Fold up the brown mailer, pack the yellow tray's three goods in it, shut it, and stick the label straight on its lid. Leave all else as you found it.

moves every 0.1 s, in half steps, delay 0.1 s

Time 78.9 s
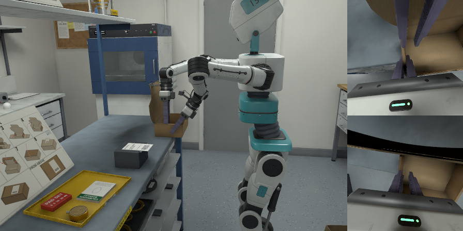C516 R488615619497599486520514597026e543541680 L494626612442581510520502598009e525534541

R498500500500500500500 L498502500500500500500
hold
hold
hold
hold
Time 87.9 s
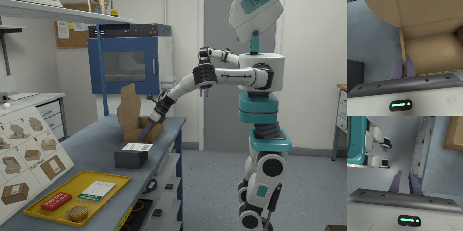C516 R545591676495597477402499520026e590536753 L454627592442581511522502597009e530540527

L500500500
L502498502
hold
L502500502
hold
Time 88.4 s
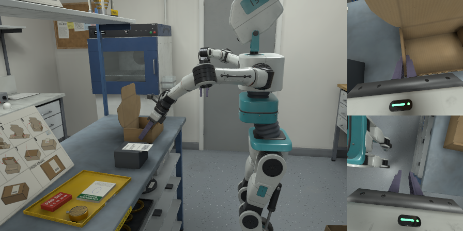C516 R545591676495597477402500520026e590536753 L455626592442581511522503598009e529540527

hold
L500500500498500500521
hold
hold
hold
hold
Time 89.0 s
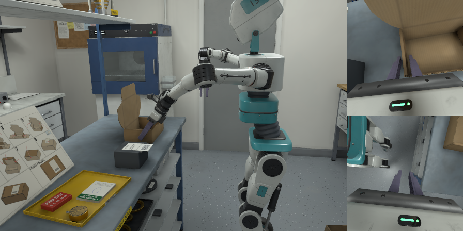C516 R544591676495597477402500520026e590536753 L455626593442581510522503598030e529540528

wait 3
L502498498
L511486498
L521470495
L536450494
L546434491e528464466
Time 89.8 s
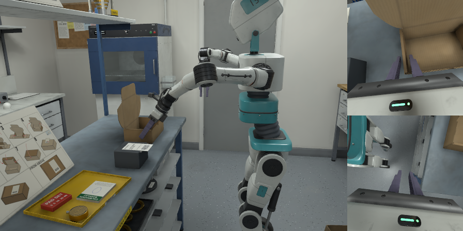C516 R544591676495597477402500520026e590536753 L457623592442581510522503598030e531538526

L556430483499500496500e535458463
L566432470498500488500
L577436450496498475500
L588438432494496464500
L594440424494498461500
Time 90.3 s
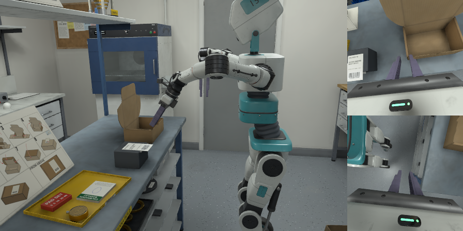C516 R544591676495597477402500520026e590536753 L473605585449586509521503598030e541529514

L594444424495498459500e552488458
L577458440496498465500e537490474
L551472460496498475500
L526486478
L508494491
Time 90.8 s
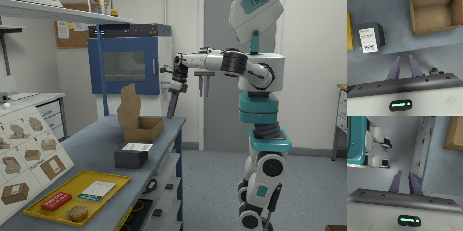C516 R545592676495597477402500520026e590536753 L495592568477597505520500598030e553527504

L502500498498500498500
hold
hold
B500500504
B500500512
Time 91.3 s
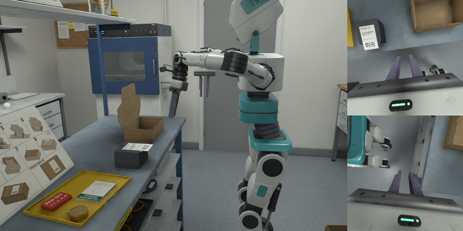C516 R544591676495597477402500520026e590536753 L496591567479598504520501598030e554526504

B500500522
L500500498 B500500532
B500500542
R498500498 L500500498 B500500551
B500500558
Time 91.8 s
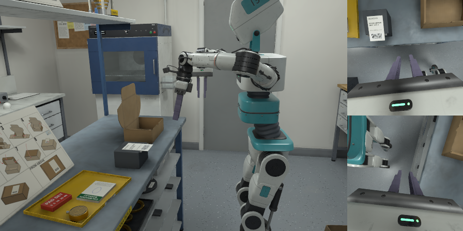C516 R540591669497597477401500510026e578536749 L501591555479598501511501599030e565527498

L500500498 B500500564
L500500498 B500500570
B500500575
B500500578
B500500579
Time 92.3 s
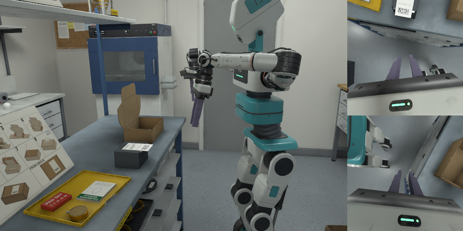C516 R530592647503597477401500485026e547536734 L522591527479598496486501599030e598527488

B500500580
B500500579
B500500577
B500500574
B500500569
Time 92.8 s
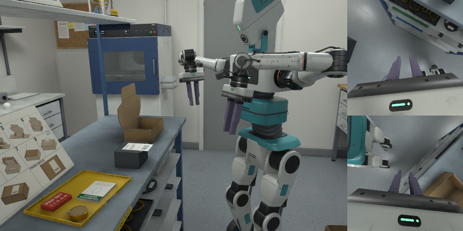C516 R527592619510597479410500457026e516536707 L554591502481598491457500590030e638527487

B500500563
B500500556
B500500548
B500500540
B500500531
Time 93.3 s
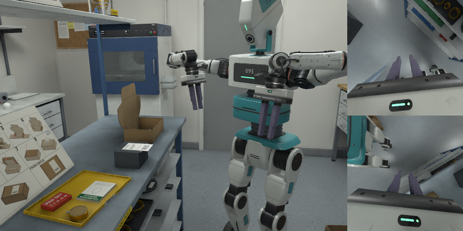C516 R530591597514597482422500437026e500536681 L583591490484598487437500578030e669527494

R500500502 L498500502 B500500520
B500500510
L498500502 B503500503
B511500500
B523500499
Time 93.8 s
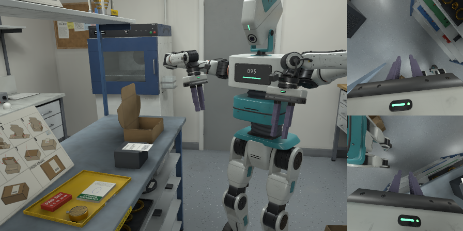C516 R531591591515597483427500432026e495536672 L592591487485598485432501574030e677527498

B535500500
R496502497 B545500501
B552500501
B558500501
B563500500
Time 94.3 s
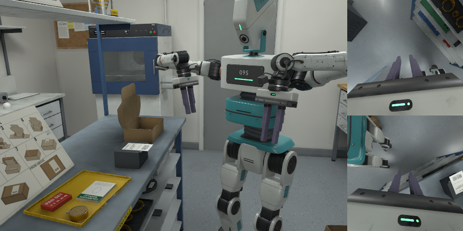C516 R517591577515597483427499432026e481536659 L577591474485598485432501573030e662527484

B565500500
B565500501
L500500500 B563500501
B560500501
B554500500
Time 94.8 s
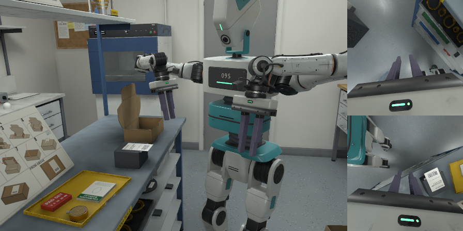C516 R491591553516597483427500432026e456536635 L552591450485598485432501573030e637527460

B546500500
B536500500
B526500501
B515500501
B505500499
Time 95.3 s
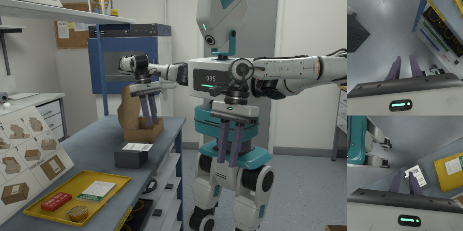C516 R474592537516597483427500432026e439536618 L535592433485598486432501573030e620527444

B499500493
B498500486
B500500477
L496500499 B501500469
B501500461
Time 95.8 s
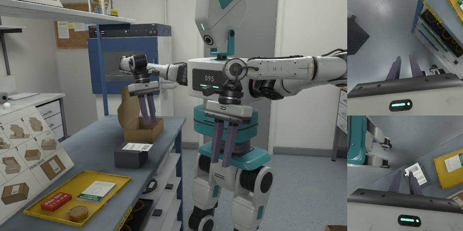C516 R473591540515597482424500435026e440536623 L529591434485598486435501576030e615527441

R500500502 B500500454
B500500447
R500500502 B500500441
B500500435
L498500502 B500500430
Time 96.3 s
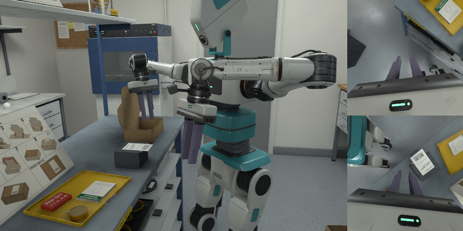C516 R469591557511597480414500449026e452536644 L505591443482598489450501586030e591526434

B500500426
B500500423
B500500421
B500500419
L500500500 B500500418
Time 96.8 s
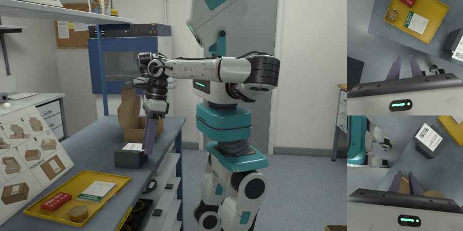C516 R470591584505597477403500476026e479536673 L473591464480598494476501597030e552526432

B500500417
B500500419
B500500421
B500500424
B500500427
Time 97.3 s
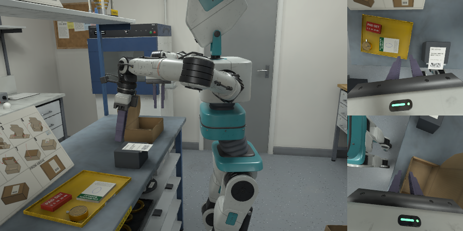C516 R480591611498597477400500506026e515536693 L446591497480598501507501600030e511526442

B500500431
B500500436
B500500442
L500500498 B500500449
B500500456
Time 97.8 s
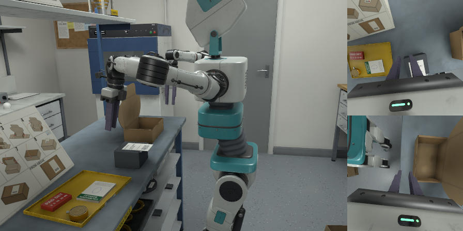C516 R494591631492597478405500531026e549536701 L432591529480598506532501595030e482526459

L500500498 B500500463
B500500470
B500500479
L500500498 B500500487
R498500498
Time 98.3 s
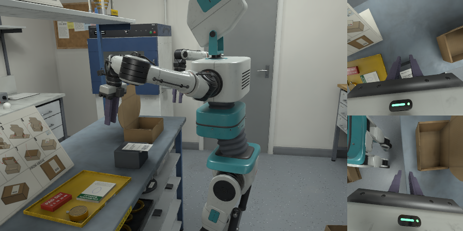C516 R503591639490597479410500543026e567536702 L428591545481598508543501590030e468526470

hold
hold
hold
R498500502500500500540 L500500498500500500540
R490498511498498502540 L499502482500498500540
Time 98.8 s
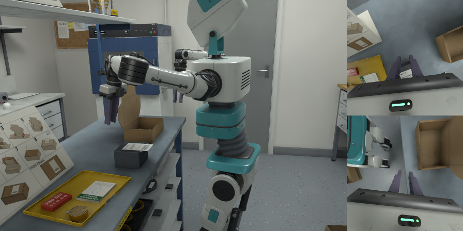C516 R504591640489597479410500544026e567536702 L428591547481598509545501589030e468527471

R480496525496496501540 L497502457498494500540
R462490546491492503540 L493504422496490499540
R445488564489488504523 L491504393496488499540
R435486572487488504500 L490506375496486499524
R435486574487486504500 L491506369494484499500
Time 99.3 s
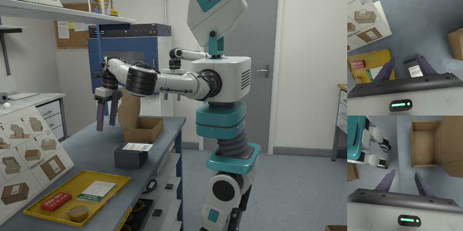C516 R494589651489595471407501538076e568538702 L427592528481598505538502593087e475534461

R432486578487486506500e470502495 L490506367492482499500
R432486578487486506500e461498491 L490506367492484499500
R435484576487488506500 L490506365492484499500
R440488569489488506500 L490506365492484501500
R455490553493492505500 L491506371492484501500e541548485
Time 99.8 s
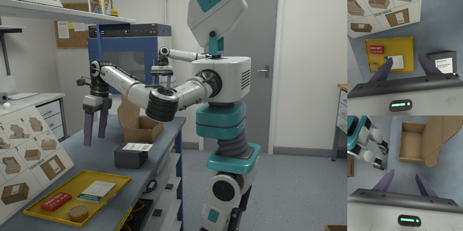C516 R476585672490590457403501526076e558540701 L424594492482598498523507597090e490550449

R470494534495494503500 L491506381494484499500
R485496516 L493504410496488499500
L496502439494492499500
L497498469
hold
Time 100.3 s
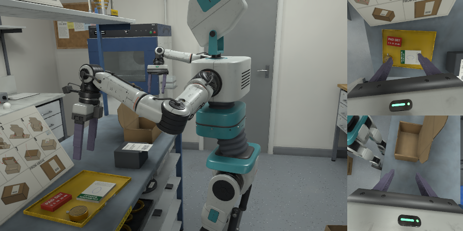C516 R471584678490588454402500521076e550540698 L423595468483598493513510599090e498558446

hold
hold
hold
L489512494500504498511
L474526484503510494500
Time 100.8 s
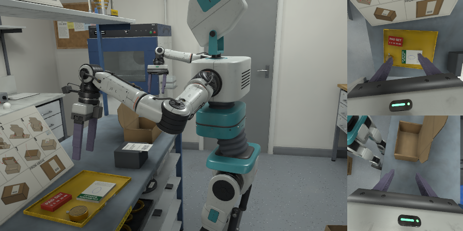C516 R471584678490588454402500522076e550540698 L422595467483598491513511598090e498558446

L454546472504518488500
L438562461505524483500
L432568456505526483500
L434566457505526485500
L447552465504520490500e432466543
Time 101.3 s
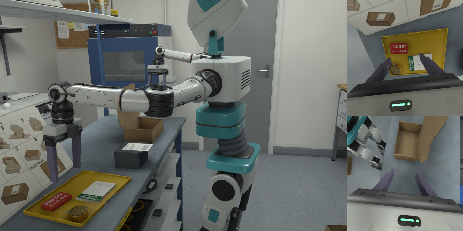C516 R471584678490588454402500522076e550540698 L408610458496600498533503594101e488548450

L461534477501514494500e451488538
L480518489500508498500
hold
hold
hold
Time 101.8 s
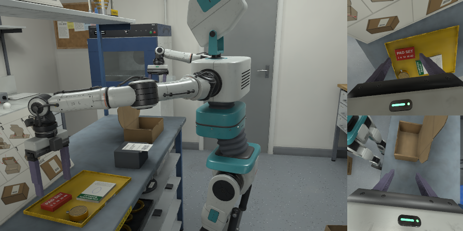C516 R471584678490588454402500522076e550540698 L401616453500600500541500591101e476543458

L500510500
L500524500
L500540500
L500548500500498500500
L500548500
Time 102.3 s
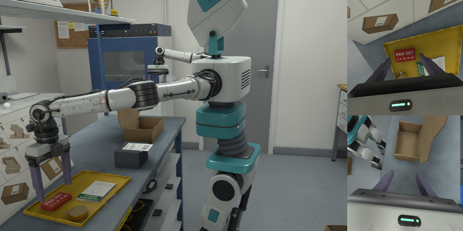C516 R471584678490588454402500522076e550540698 L401623453500600500541500591101e476544458

L500542500
L500528500
L500516500
L500508500
hold
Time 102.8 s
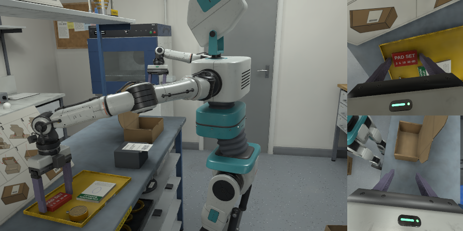C516 R471584678490588454402500522076e550540698 L401631453500600500541500591101e474546459

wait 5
L500498500
hold
hold
hold
L500500498500500500497
hold
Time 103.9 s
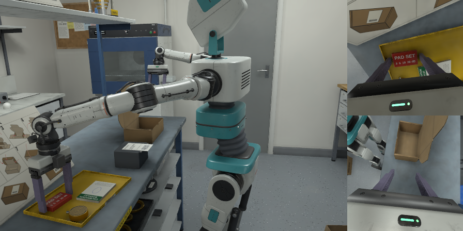C516 R471584678490588454402500522076e550540698 L401631453500600500541500591101e474546459

hold
hold
L500500500500500498497
hold
L500500502500500500497
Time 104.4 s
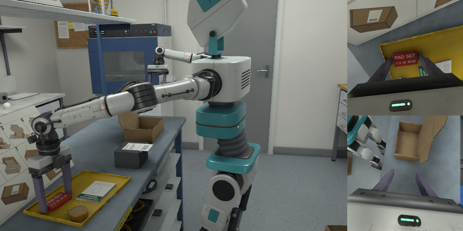C516 R471584678490588454402500522076e550540698 L401631453500600500541500591095e474546460

hold
L500500500500500500497
hold
L500500500500500500497
hold
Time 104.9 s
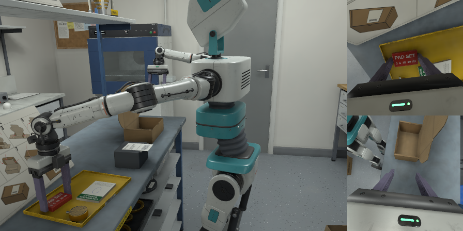C516 R471584678490588454402500522076e550540698 L401631453500600500541500591089e474546460

L500500500500500500497
hold
L500500500500500500497
hold
L500498500
L500494502
L500480502
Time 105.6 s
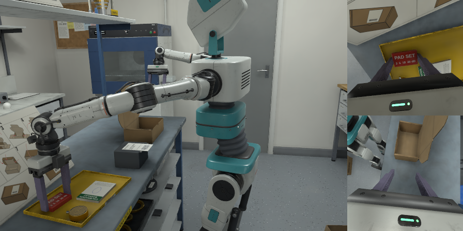C516 R471584678490588454402500522076e550540698 L401631453500600500541500591085e474546460

L500458500
L506440511
L515434533
L526438561500498502500
L540446592
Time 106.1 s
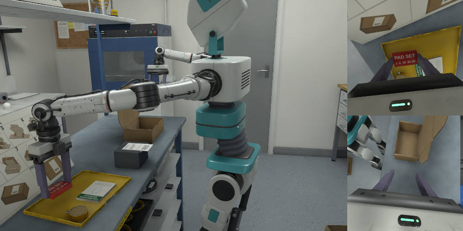C516 R471584678490588454402500522076e550540698 L403619457500600500541500591085e478545457

L550454612502496502500
L555458623
L556464625502496500500
L558472625504494501500
L565482624504494503500
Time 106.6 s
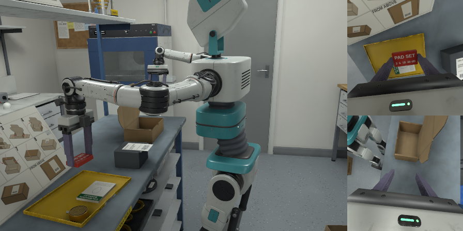C516 R471584678490588454402500522076e550540698 L415606486497600499538502593085e484546452

L571492623504494503500
L573500624504492503500
L572502626504492503500e467476525
L572502626504492503500e458466534
L574502626504492503500e447458548
